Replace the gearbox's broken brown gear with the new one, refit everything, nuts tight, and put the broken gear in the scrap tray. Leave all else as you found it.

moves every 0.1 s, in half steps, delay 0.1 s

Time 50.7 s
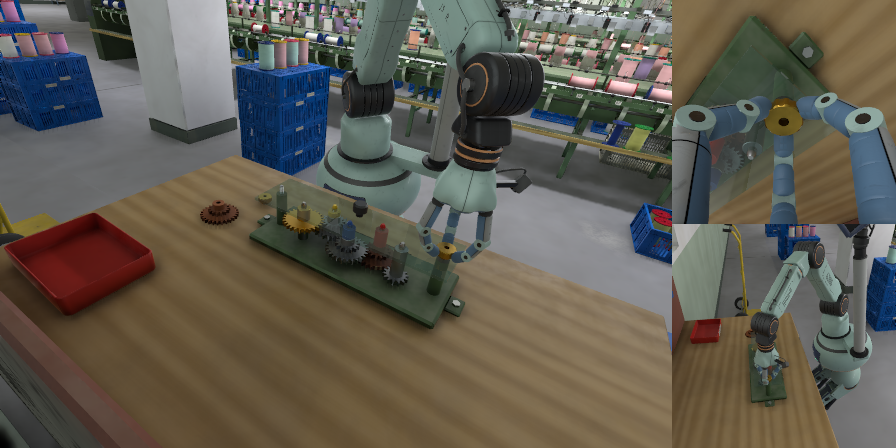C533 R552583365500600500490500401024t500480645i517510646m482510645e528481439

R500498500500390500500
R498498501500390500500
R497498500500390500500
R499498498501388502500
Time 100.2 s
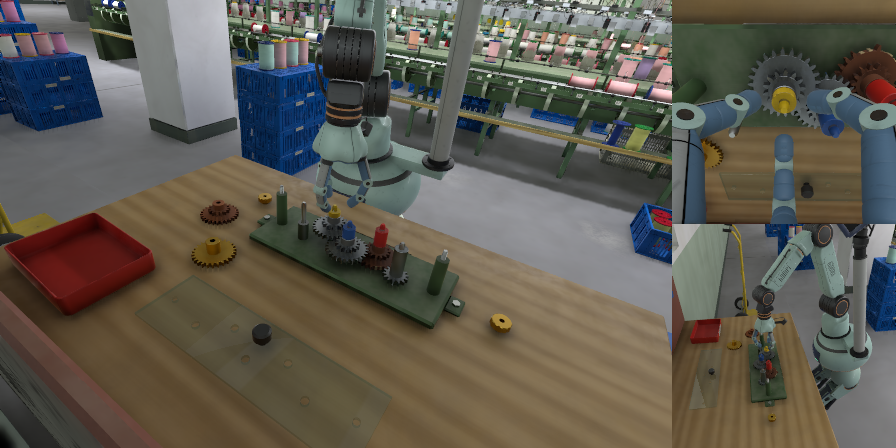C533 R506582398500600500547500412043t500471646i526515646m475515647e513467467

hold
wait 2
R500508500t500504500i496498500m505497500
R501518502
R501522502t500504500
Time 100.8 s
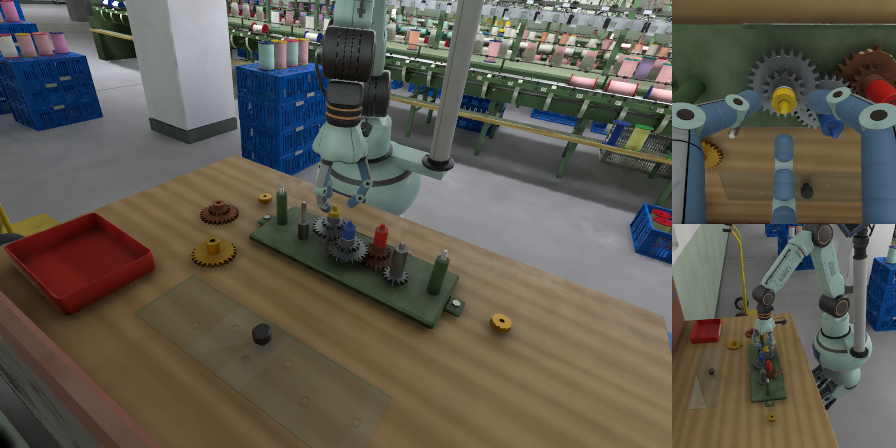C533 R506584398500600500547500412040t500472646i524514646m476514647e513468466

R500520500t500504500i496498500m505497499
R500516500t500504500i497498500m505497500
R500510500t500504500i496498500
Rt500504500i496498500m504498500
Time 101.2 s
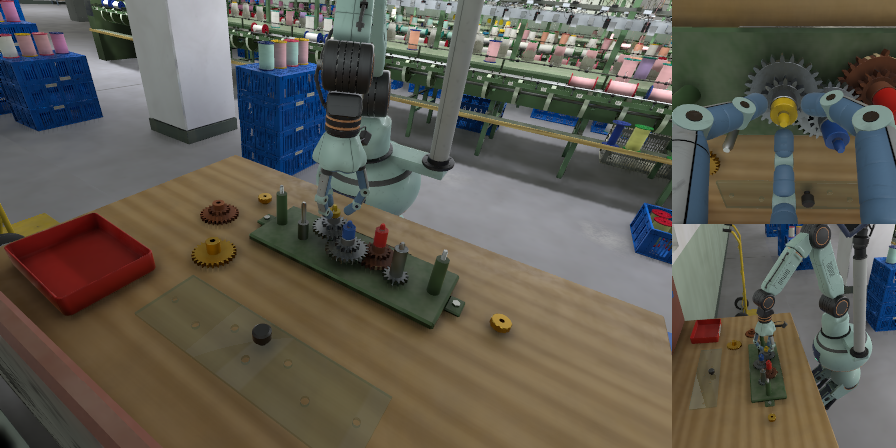C533 R507588398500600500547500412029t500477646i520512646m482510647e513468463

R500502500t500504500i496498500m505497500
Rt500504500i496498500m501500500
Rt500502500i496497500
Rt500499500i496497500
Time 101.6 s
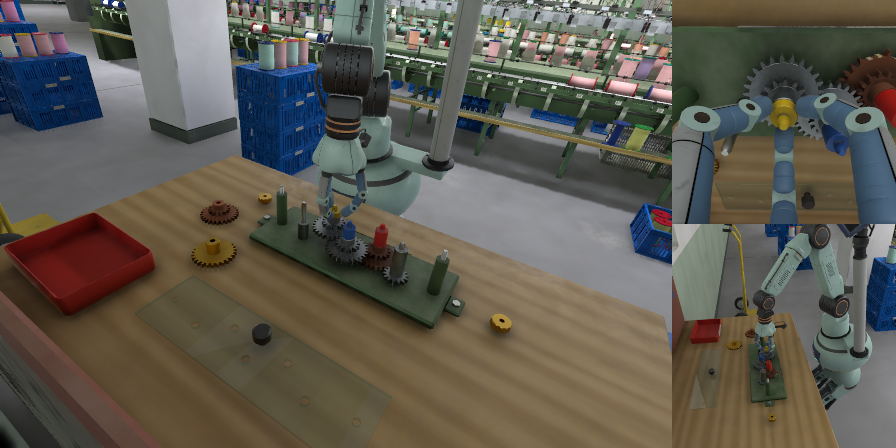C533 R506588398500600500547500412022t500481647i516510647m484510647e513468463

Rt500504498i495497497m508495496
Rt500509496i491495494m513492493
Rt500510496i490495494m514491493
hold
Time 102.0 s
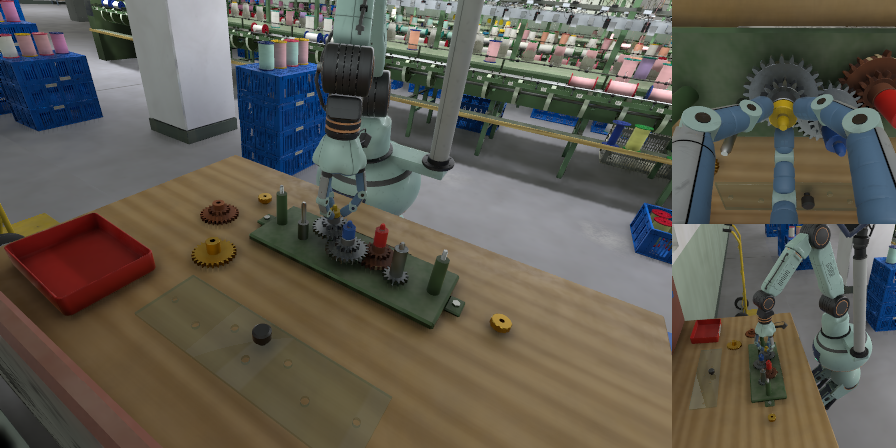C533 R507588398500600500547500412019t500482646i514509645m485509646e513468463

Ri491495496
R500494500
R500482500
R500466500
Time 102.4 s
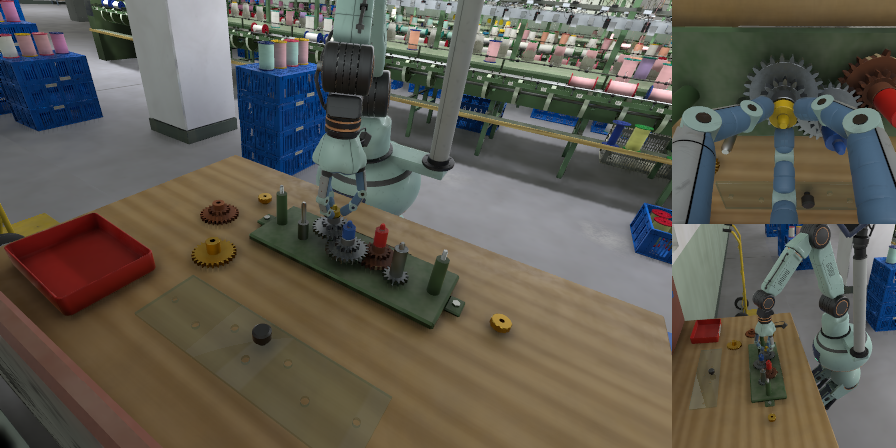C533 R507586398500600500547500412019t500482646i515509646m485509646e513468464

R500448500
R501448483
R503460455
R505484427i491494495m511492494
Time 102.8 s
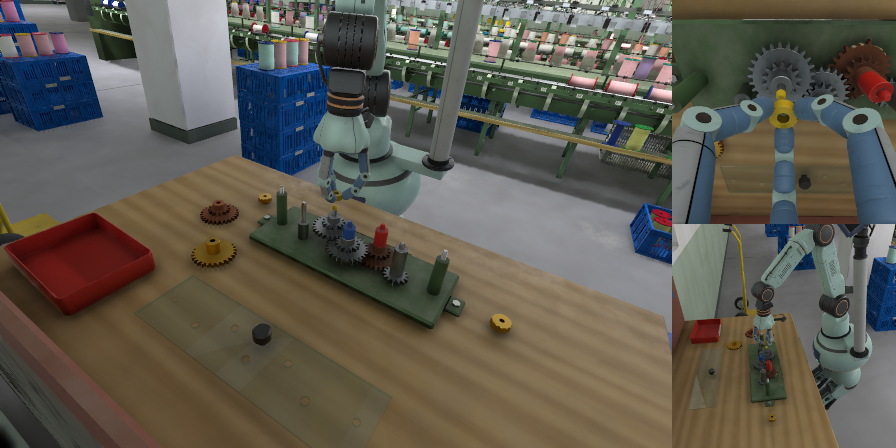C533 R507576394500600500547500412019t500482646i515509646m485509646e514467467

R506508410
R508526406t500510495i489493494m513491493
R508534406t500512495i488492494m514490492
R508542408t500513494i486492493m516489491
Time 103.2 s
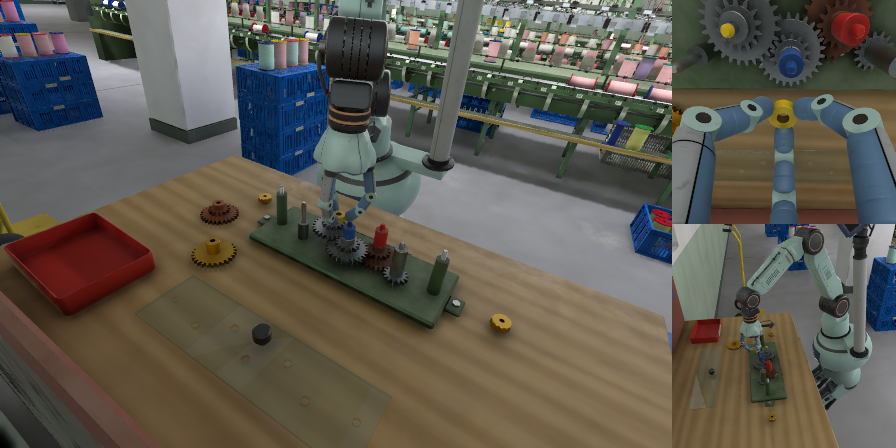C533 R508580374500600501547501412019t500482646i515509646m485509646e513475449

R506548413
R506554415
R505560421i487491492
R505562432
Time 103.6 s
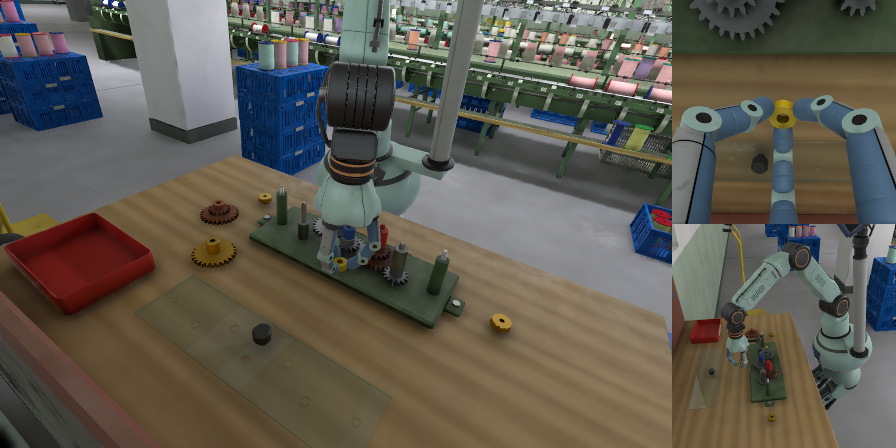C533 R510591355500600501547501412018t500482646i514509646m485508647e513489431

R502560448
R502554466
R501544483
R500534494t500511495i491493495m515492493
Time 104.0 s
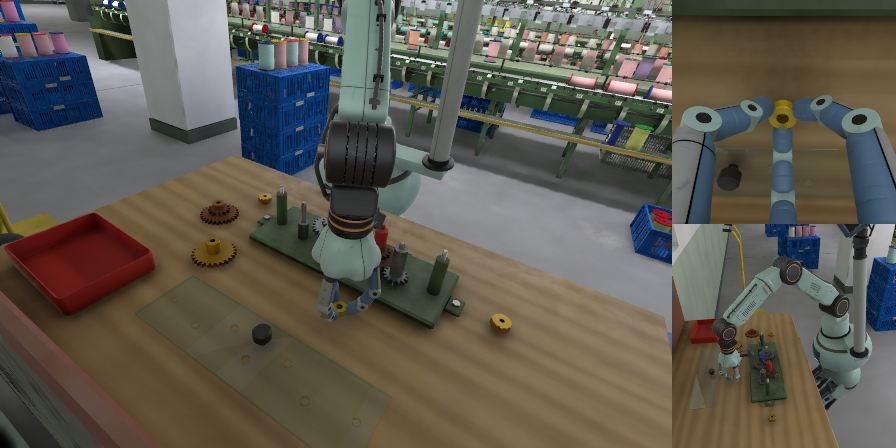C533 R510603347500600501547501412018t500482646i514509645m485507647e513498422

R499524498t500509496i493494496m512494494
R500514500
hold
R500502500m512493494
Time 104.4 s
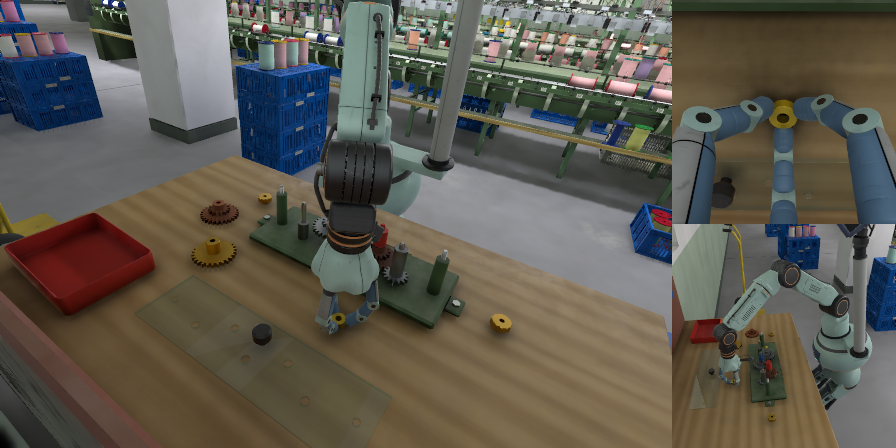C533 R510607347500600500547500412019t500482646i515509646m485508647e513500421

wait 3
Rt500507497i494495497m509494496
R500502500t500502499i498498499m503498499
Rt500499500i501501500m499501500
R500498500t500497500i503502500m497502500
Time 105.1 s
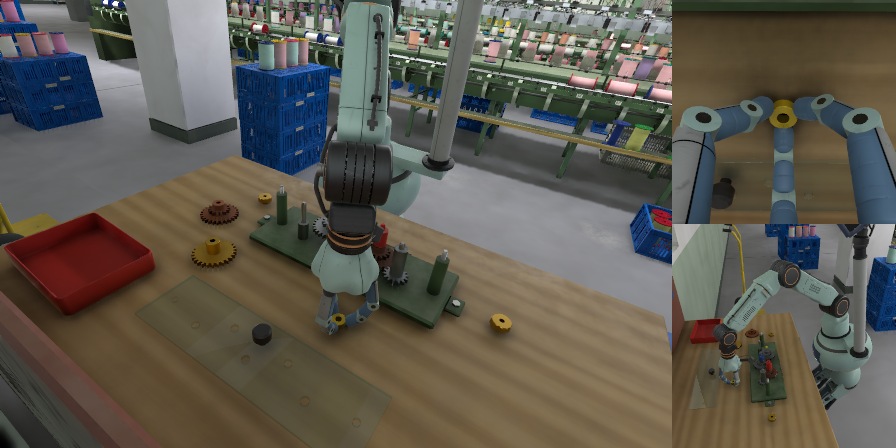C533 R510607347500600500547500412020t500481646i515509646m485508647e513500421

R500482500t500495500i504503500m495503500
R500462503t500488500i511506500m488507499
R499444520t500491500i509505500m490506499
R497434540m494504500
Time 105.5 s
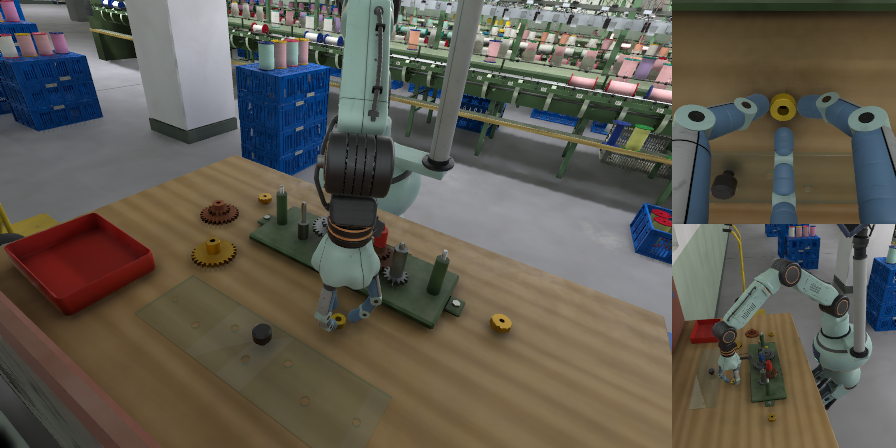C533 R510601348500600500547500412037t500473647i522513646m478513647e513496425

R496430559
R495432571
R495438576i500500501
R493442580i500500501
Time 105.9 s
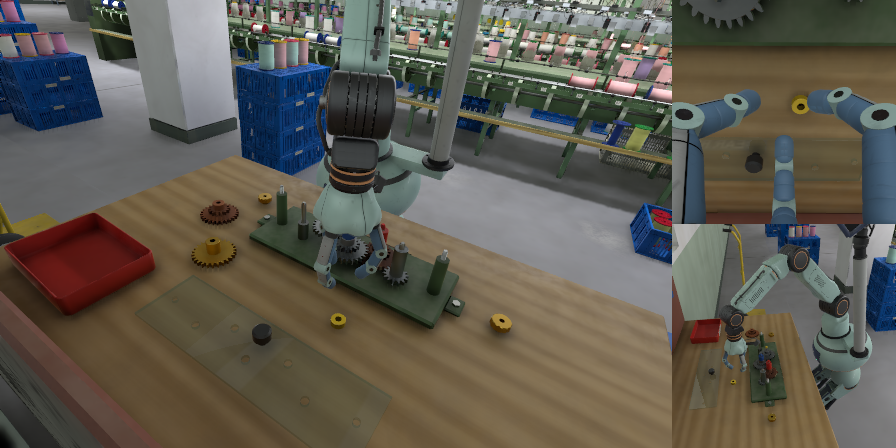C533 R509587361500600500547500412045t500470646i526515646m474515647e513481440

R494446585
R494452587
R494462590
R492476592
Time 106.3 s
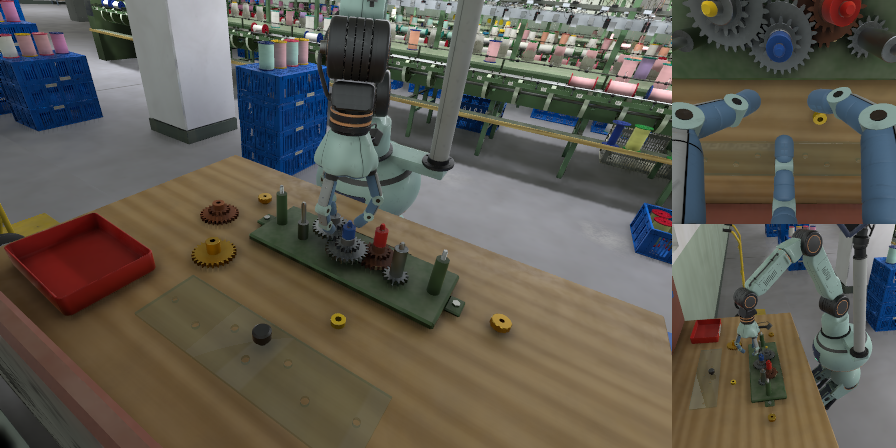C533 R508576379500600499547499412045t500470646i526515647m474515647e513470458

R494502585
R495526571
R497540542
R498546523
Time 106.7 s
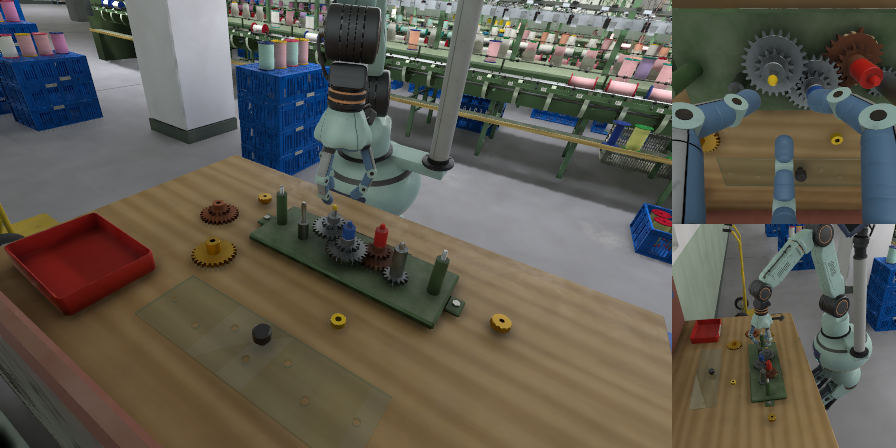C533 R507577397500600500547500412045t500470646i526515647m474515647e514467468

R499538508
R500524503
R498512501
hold
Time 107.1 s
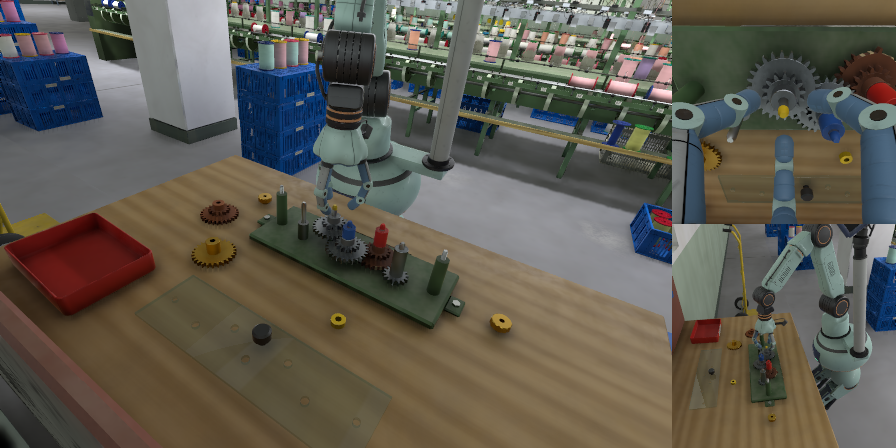C533 R507584398500600500547500412045t500470646i526515647m474515647e513468466

hold
hold
R502508499t500504500i495497500m505497500
R500520500
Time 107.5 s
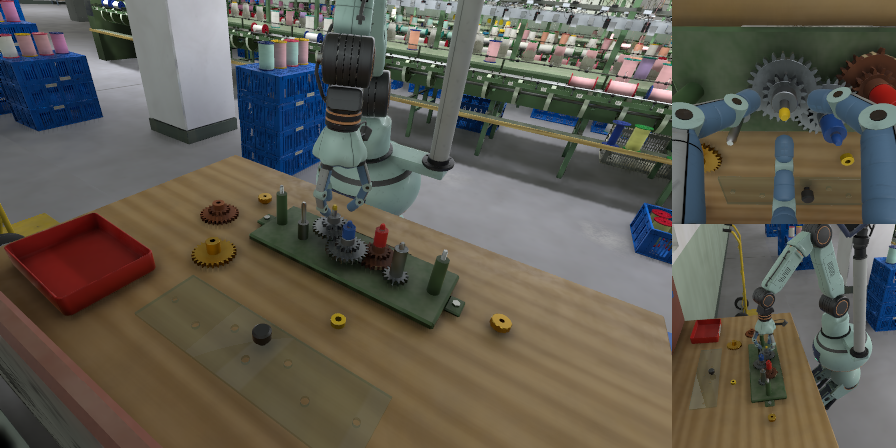C533 R507585398500600500547500412043t500470646i525515647m474515647e513468465

R500526500t500504500i495497500
R499526498t500504501i495497500m505497500
R500518500t500504500i495497500m505497500
R500510500t500505500i495497500m505497500
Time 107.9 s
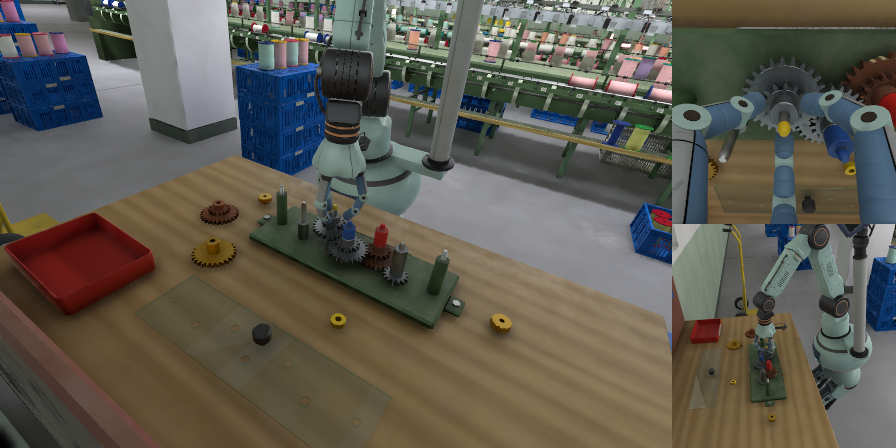C533 R506590398500600500547500412030t500476647i519511647m480512647e513469462

R500506500t500506500i495497500m505497500
Rt500505500i495497500m505497500
Rt500505500i499499500m501499500
Rt500505498i492495496m507496496
Rt500515493i480488488m520489488
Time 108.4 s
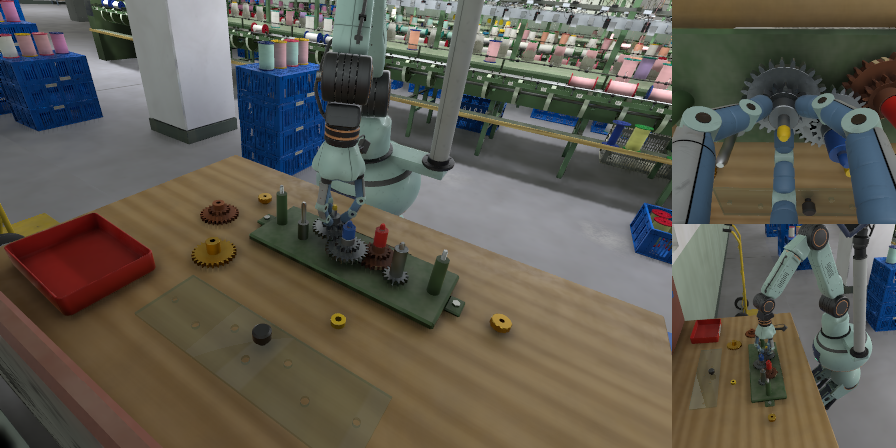C533 R506591398500600500547500412023t500481647i517510648m483510648e513469461

Rt500523486i470482477m530483478
Rt500525484i468481474m532481475
Ri468482475
R500496500t500524486m531482476
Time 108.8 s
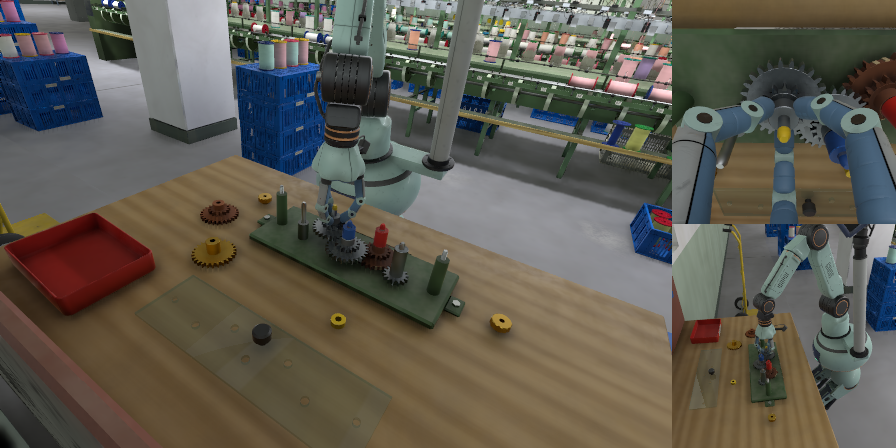C533 R506591398500600500547500412019t500483646i515509646m485509646e513469461

R500486500
R500472500
R500448500
R500428500
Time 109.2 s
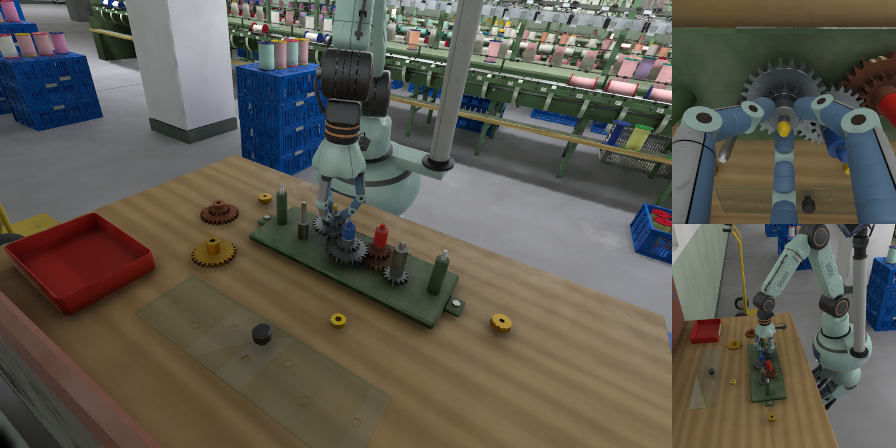C533 R506588398500600500547500412019t500483646i515509646m485509646e513468465

R500424500
R495428497
R473444481
R452462463
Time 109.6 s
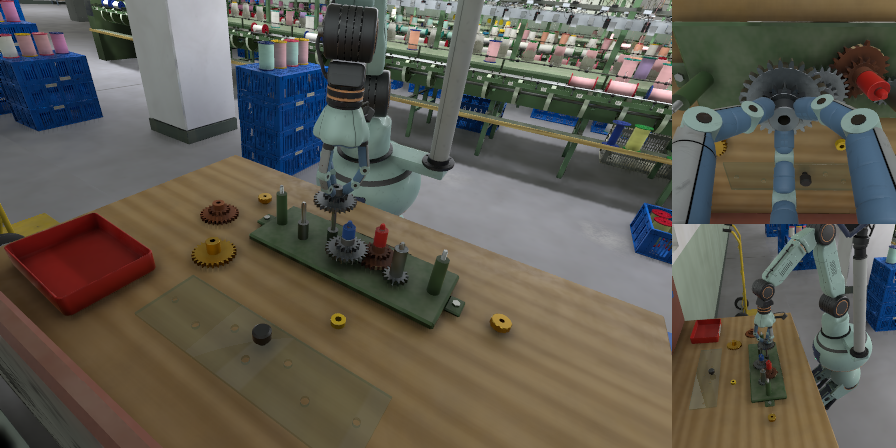C533 R505572398500600500547500412019t500483646i515509646m485509646e514466471

R434480449
R423494442
R423510442
R424524444
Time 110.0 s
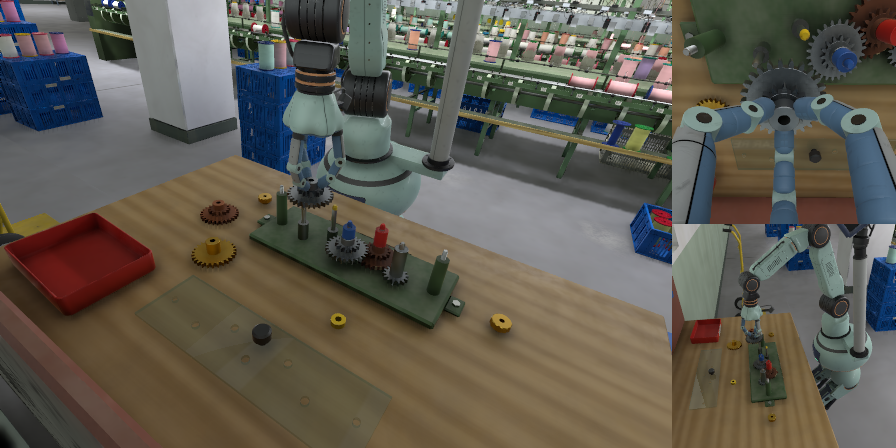C533 R491569386500600501547500412019t500483646i515509646m485509646e509470460

R430542447
R437558452
R449572462
R461580470
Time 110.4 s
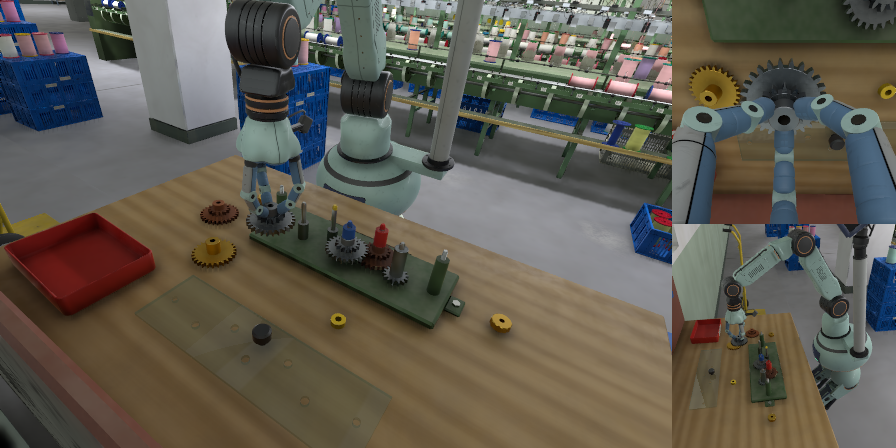C533 R476580375501600501547500412019t500483646i515509646m485509646e501480446

R477576483
R488570489
R495554497
R500540500
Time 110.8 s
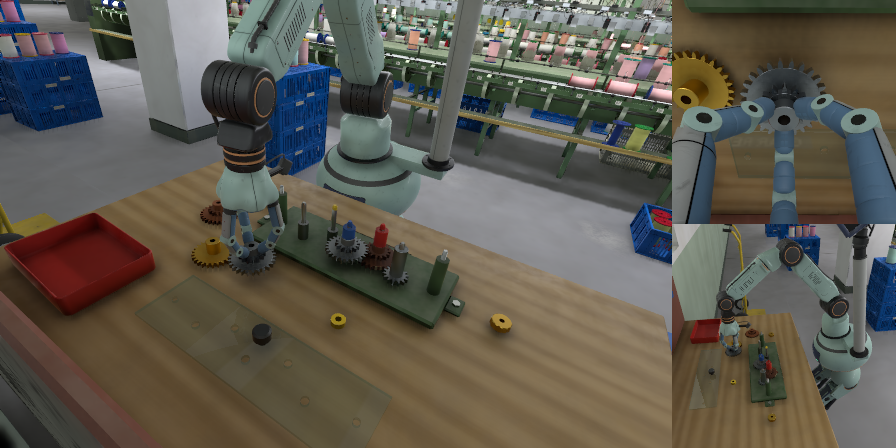C533 R471596371500600501547500412019t500483646i515509646m485509646e497487438

R501526502
R501516502
R500506500
hold
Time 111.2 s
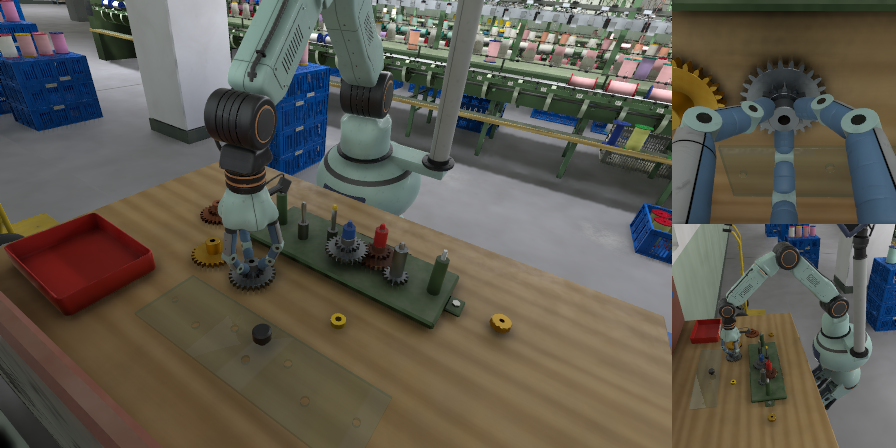C533 R471602371500600500547500412019t500483646i515509646m485509646e497488437

hold
R500504500t500512494i482490490m518490490
Rt500499500i499500500m501500500
Rt500498500i502501500m498501500
R500500500t500496500i503502500m497502500
R501484502t500490500i509506500m491505500
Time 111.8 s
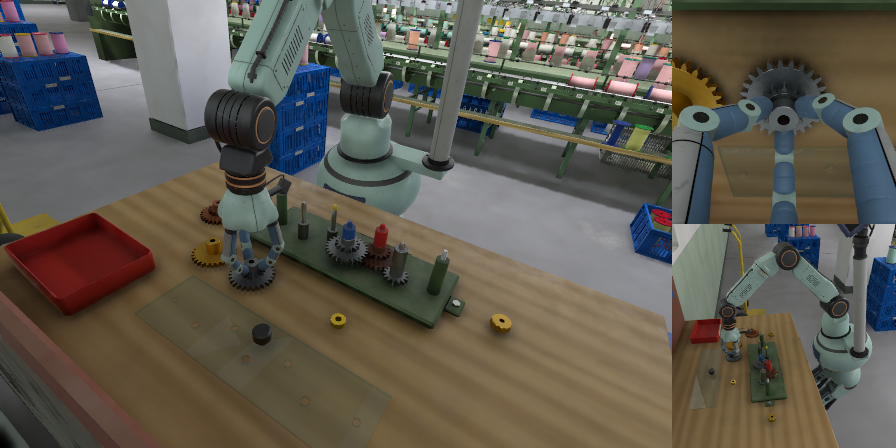C533 R471602371500600500547500412024t500480646i517510647m483510647e497488437

R501464502500498500500t500488500i511506499m490506499
R510446505500488500500t500493501i508504500m493504500
R522438507500476500500i503501500
R546438513500464500500
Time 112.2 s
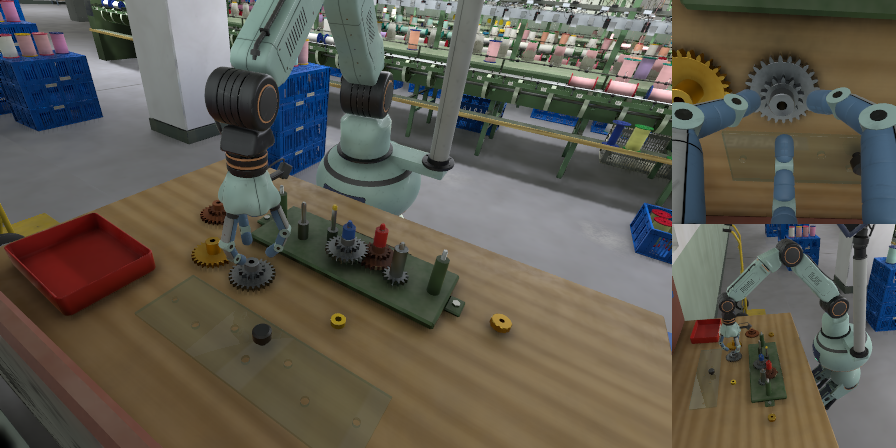C533 R473591372500600500555500416044t500470647i526515646m474515646e500483442

R568442520500450500500t500501500
R579448524500442500500
R585454527502438499500
R587462527502436499500
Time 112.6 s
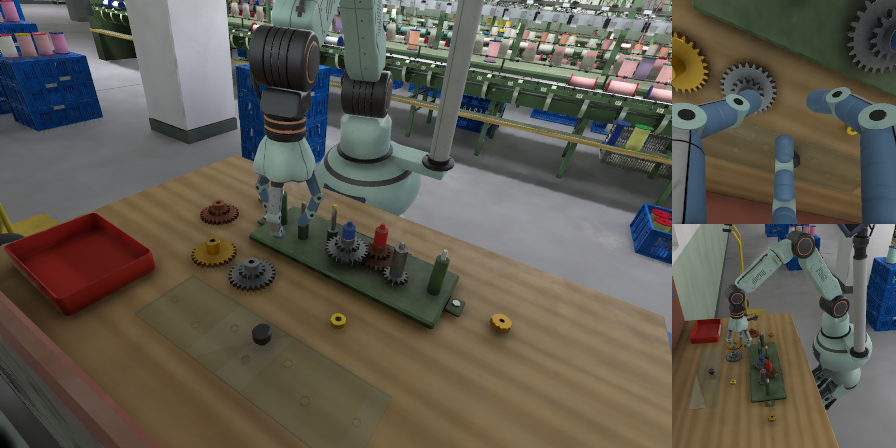C533 R490580377500600499584500446043t500471647i526515647m474515646e508475451

R587472527502438499500
R587486527502444499500
R579502524502454499500
R557520517502468499500
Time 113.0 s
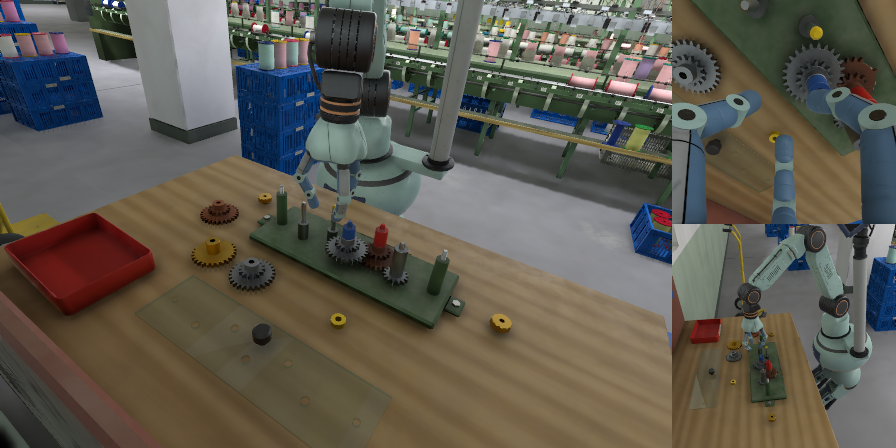C533 R508577383500600500599500485043t500471647i526515647m474515646e513470458

R533534511502478499500
R518534505500488500500
R507522502499496498500
R501512502499498498500
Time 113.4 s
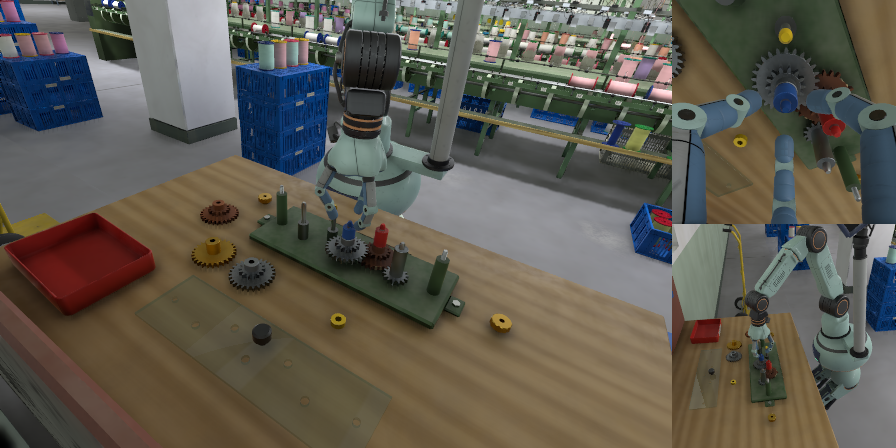C533 R513583385500600500600500496043t500471647i526515647m474515646e514471456

hold
hold
hold
R500508500t500505500i496498500m504498500
R500516500
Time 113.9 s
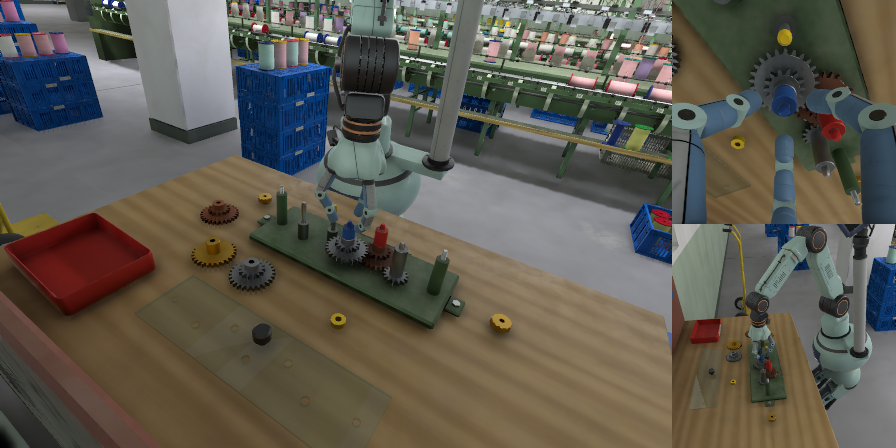C533 R513584385500600500600500496042t500472647i525514647m475515646e514471456

R500520500t500505500i496498500m504497500
R500522503t500505500i496497500m504497500
R500516503t500505500i496497500m504497500
R500510500t500505500i496497500m504498500
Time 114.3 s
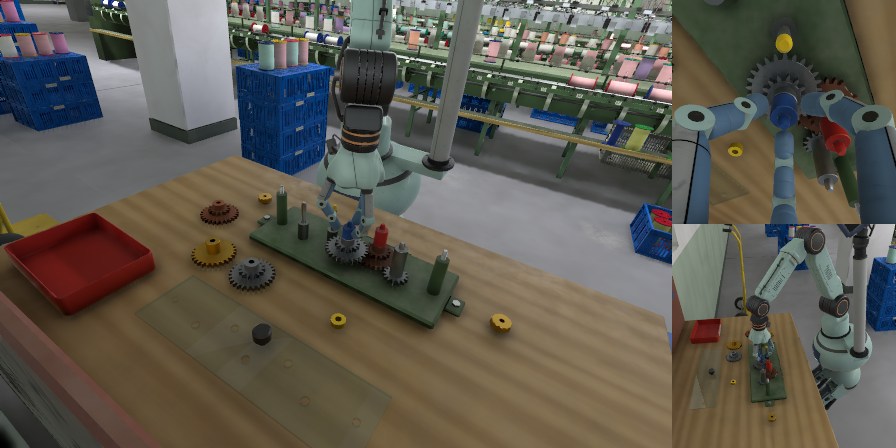C533 R513588385500600500600500496030t500478647i520511647m480512646e514472454

Rt500505500i495498500m504498500
Rt500505500i495498500m504498500
Rt500505500i495498500m504498500
Rt500500499i498499500m500499500
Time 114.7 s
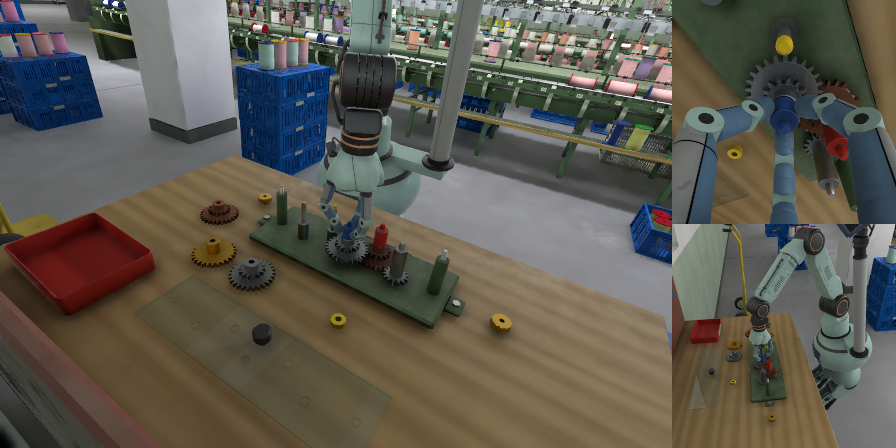C533 R513589385500600500600500496021t500483647i516509647m483510647e514473453

Rt500506497i494496497m506496497
Rt500511495i488493493m513493493
Rt500515493i484490490m517490490
Ri484491491
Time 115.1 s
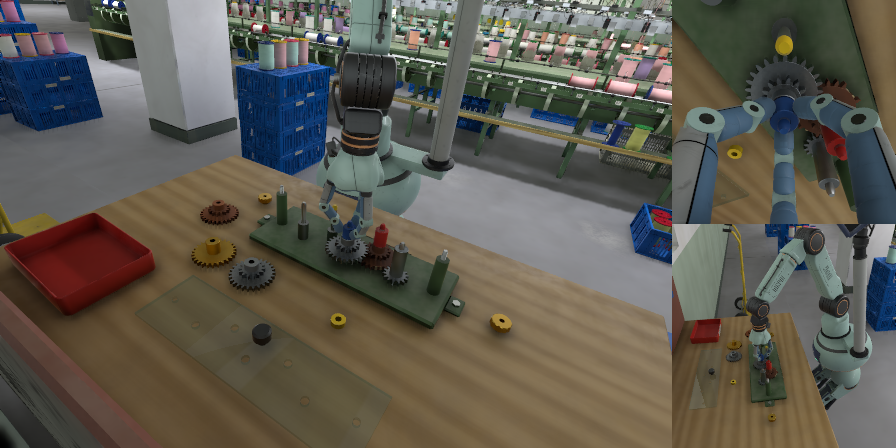C533 R513589385500600500600500496019t500484646i515508646m484509646e514473453

R500498500t500513494i484492491
R502488499
R502472499
R500452500
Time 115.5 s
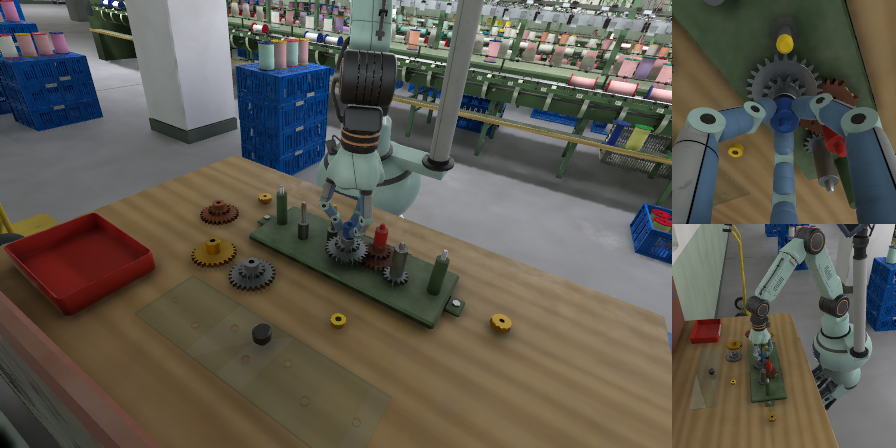C533 R513586385500600500600500496018t500484646i515508646m484509646e514472455

R502440499
R505446488
R509464471
R515490444
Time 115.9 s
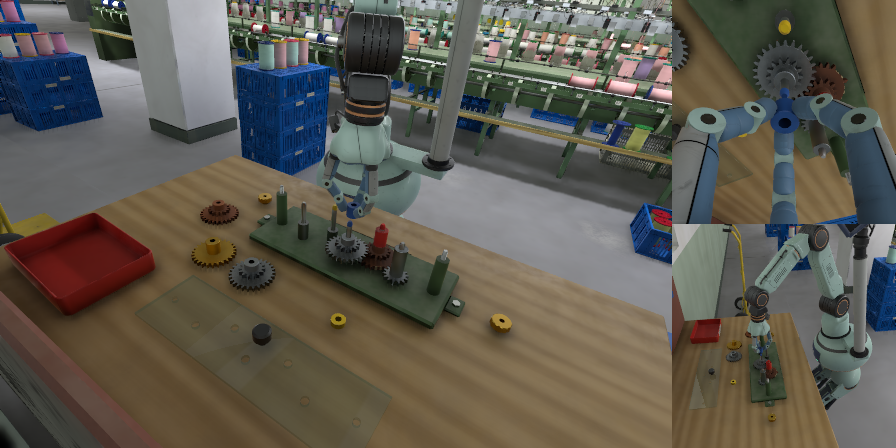C533 R514575382500600499600500496018t500484646i515508646m484509646e515470458

R521514421
R526532411
R526542411i484493491
R524548412
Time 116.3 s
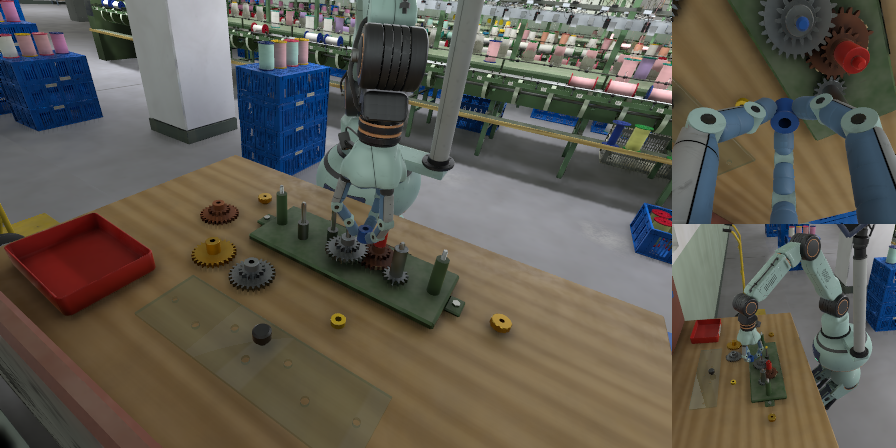C533 R519581364500600500600500496018t500484646i515508646m484509646e517480442

R524554412
R524556415
R523558419
R519556430
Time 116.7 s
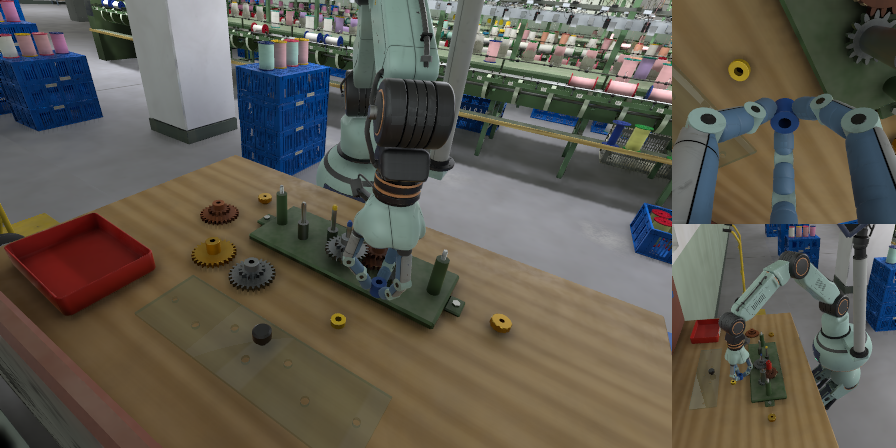C533 R525593345500600501600500496018t500485646i515508646m484509646e520495424

R515552444
R511544464
R506538479
R501530492
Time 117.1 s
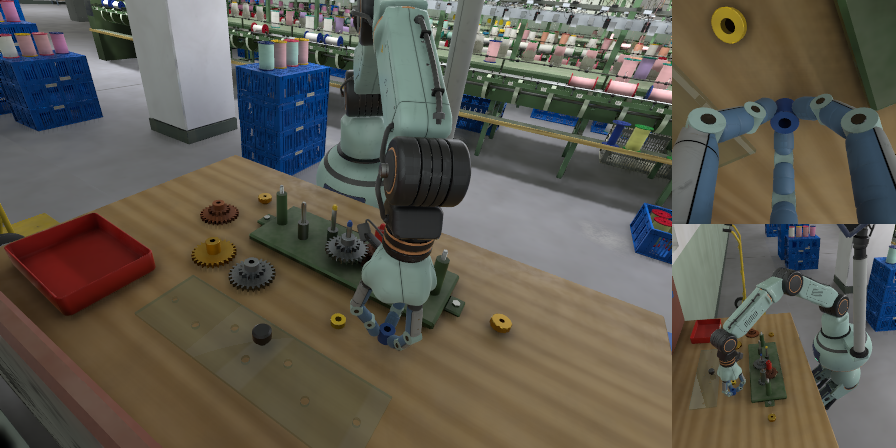C533 R527603336500600500600500497018t500485646i515508646m484509646e521506416

R499520498i484494491m516491491
R500510500
hold
hold
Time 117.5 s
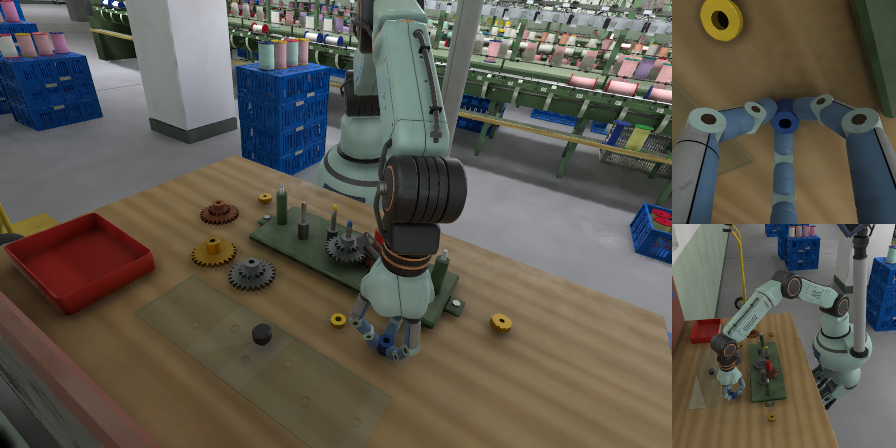C533 R527605336500600500600500496018t500485646i514509646m483509646e521508415

Rt500509496i488495494m513493494
R500502500t500503498i496498498m504498498
Rt500499500i501500500m499500500
R500498500t500497500i503501500m497501500
